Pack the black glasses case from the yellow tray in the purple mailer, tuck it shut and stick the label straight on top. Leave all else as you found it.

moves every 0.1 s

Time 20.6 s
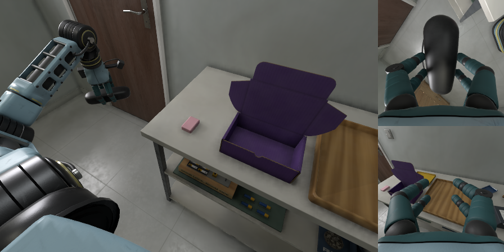C547 R624540250516524596599500483042t519471631i519529631m481529631r481471631e599598172 L429600381496598518530518406054t519535631i519464631m481464631r481535631e403571305 E534547

R483500549496486498500t500505500i500494500m500494500r500506500 L557507460497511499500e499509494
R482499549496486498500t500505500i500494500m500494500r500506500 L559507459497512499500e501507498
R482498550496485498500t500505500i500494500m500494500r500506500 L559506460496512499500e503504502
R482498550495485498500t500505500i500494500m500494500r500506500 L560505461496512499500
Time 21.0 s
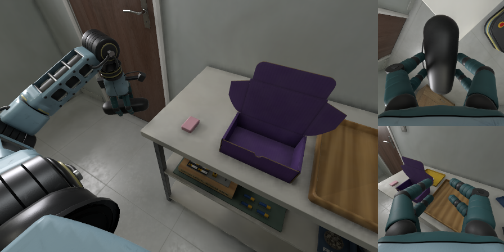C547 R618540267501529596600498500030t519477631i519523631m481523631r481477631e606588172 L448603368498599516517516403054t519535631i519464631m481464631r481535631e403574304 E534547

R482497551496485498500t500505500i500494500m500494500r500506500 L561503462496512499500
R481498551496486498500t500505500i500494500m500494500r500506500 L562503463497513499500
R484498548496487499500t500505500i500494500m500494500r500506500e522448512 L560502464497513499500e509475520
R486498545496488499500t500505500i500494500m500494500r500506500e519469531 L556501467496512498500e520499523
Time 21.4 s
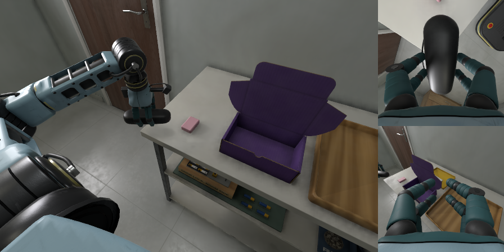C547 R612539284486535593599497516017t519483631i519516631m481516631r481484631e615569173 L469604356500599513503513401054t519535631i519464631m481464631r481535631e405567309 E534547

R487498544496488499500t500505500i500494500m500494500r500506500e517491552 L556498470496511498500
R484498547496487498500t500505500i500494500m500494500r500506500e513504567 L560495473496512498500
R481498550496486498500t500505500i500494500m500494500r500506500 L565491476497513499500
R479499551496485498500t500505500i500494500m500494500r500506500 L567487480497514499500e564521531
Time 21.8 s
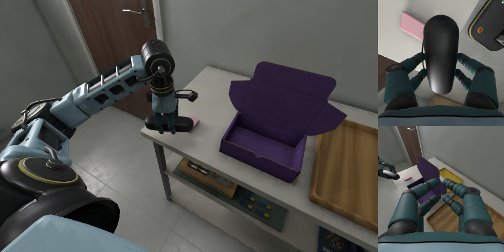C547 R607539300473540587595497531005t519489631i519510631m481510631r481490631e620568192 L489603347502600508490508401054t519535631i519464631m481464631r481535631e418577317 E534547

R478499551496485498500t500505500i500494500m500494500r500506500 L567483484497514500500e562503531
R478501551495485497500t500505500i500495500m500495500r500505500 L566480490497514500500e559489529
R478502551495486497500t500505500 L566478496497514499500e560480526
R477504551495486497500t500504498i500493497m500492497r500508497 L566478501497513499500e561478521
